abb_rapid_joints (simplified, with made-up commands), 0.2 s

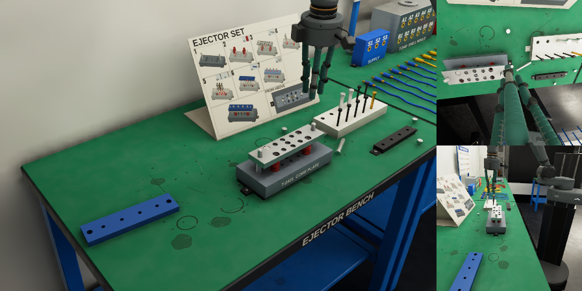R joints 52 1 24 95 -21 72 -50, 376 -419 189, -1 -1 -100, -37 -93 1, 29. Torso joints 761. Base. Camera 790 575 722, -13 -82 -56, -99 16 0
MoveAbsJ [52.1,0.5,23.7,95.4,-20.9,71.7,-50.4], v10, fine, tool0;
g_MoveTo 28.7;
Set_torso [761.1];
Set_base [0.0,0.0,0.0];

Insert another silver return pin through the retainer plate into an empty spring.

MoveAbsJ [51.2,2.1,23.3,97.0,-20.4,70.3,-44.1], v40, fine, tool0;
g_MoveTo 27.1;
Set_base [0.1,0.0,0.0];
